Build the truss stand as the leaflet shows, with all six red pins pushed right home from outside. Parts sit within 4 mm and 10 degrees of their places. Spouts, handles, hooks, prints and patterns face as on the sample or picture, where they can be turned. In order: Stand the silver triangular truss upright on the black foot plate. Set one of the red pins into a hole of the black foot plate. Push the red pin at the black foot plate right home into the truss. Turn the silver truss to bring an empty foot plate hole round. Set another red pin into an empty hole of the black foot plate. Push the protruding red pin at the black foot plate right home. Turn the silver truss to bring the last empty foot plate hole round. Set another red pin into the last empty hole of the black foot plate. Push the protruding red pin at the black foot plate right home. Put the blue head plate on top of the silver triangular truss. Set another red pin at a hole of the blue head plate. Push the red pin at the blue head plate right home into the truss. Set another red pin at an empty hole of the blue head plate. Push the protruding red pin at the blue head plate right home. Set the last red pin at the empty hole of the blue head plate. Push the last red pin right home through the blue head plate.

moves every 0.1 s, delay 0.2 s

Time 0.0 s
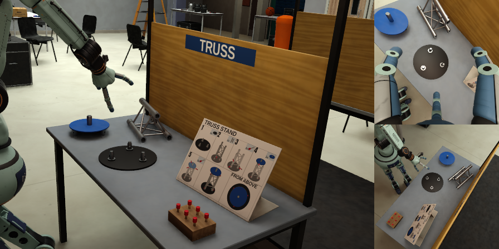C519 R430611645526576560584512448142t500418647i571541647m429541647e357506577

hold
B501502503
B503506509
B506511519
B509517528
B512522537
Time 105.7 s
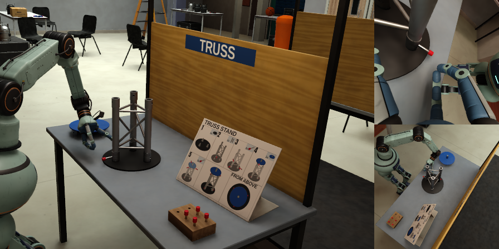C519 R408676657539558428418487445072t500387626i508505647m492505647e374568655

hold
hold
hold
R503503497t500502502
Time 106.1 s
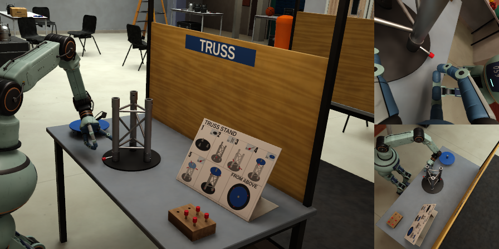C519 R409676657539556427419485444072t500387626i508505647m492505647e374569655

R506506494500499499500
R509510490501498499500
R511513487
R511512486501499500500
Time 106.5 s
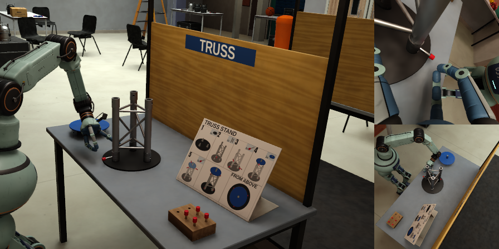C519 R411679655541556428419486443071t500388628i508505647m492505647e376569655

R510511487
R508509489
R507508490
R505506493
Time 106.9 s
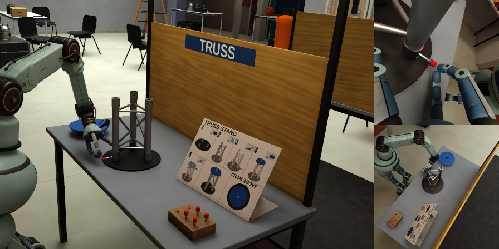C519 R415684649542557429420486442071t500389628i508505647m492505647e379571654

R503504496
R501502498
hold
hold
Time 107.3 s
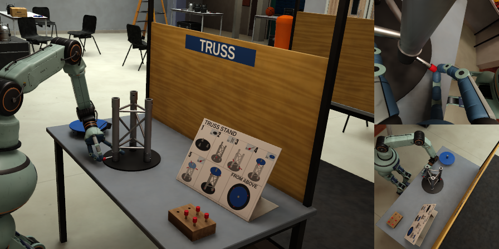C519 R417686647542557429420486442071t500389628i508505647m492505647e381572654

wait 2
R502500500t500534518i495497500m504497500
R503500501
Ri500499500m500499500
Rt500514503i498498498m503498498
Rt500520504i486490490m514490491
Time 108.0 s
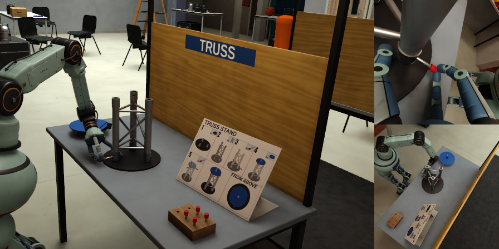C519 R417686647542557429420486442054t500413643i507505648m492505648e381572654

Rt500533505i472482478m527482479
Rt500546503i462475462m537476462
Rt500549502i462474458m539475457
R502499499499498500500i464479461m540480458
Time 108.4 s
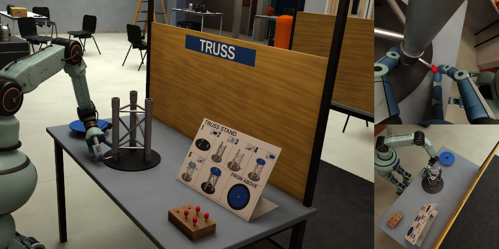C519 R418686647542557429420486442048t500419644i505505647m493505647e381572654

R503499499499497500500i465483463m539484460
R505499500500497501500i466482463m539484460
R506498501500498501500t500540501i467483464m537485462
R506498502499498501500
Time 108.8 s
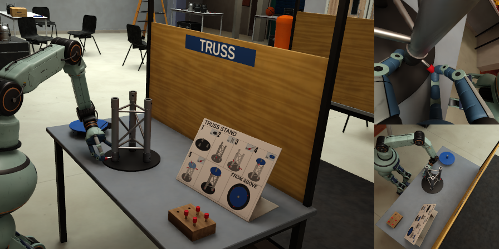C519 R418686648544557431422486439039t500427645i503502646m493500646e381572654

R506499502499497502500t500535500i468483464m537484461
R507499503499497502500m536484462
R507499503500498501500t500531499m532480462
R507499503499498501500t500532498i470480464m531481464
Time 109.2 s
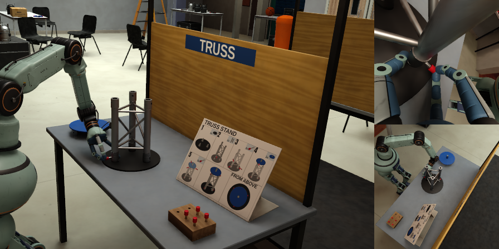C519 R420685648545557432425483436035t500434647i504503646m494502646e381571653

R507498503499497502500t500531498m530482465
R507498504499497502500i471483466m530484466
R507499505499498502500i472484467m530484466
Ri473484469m530484467
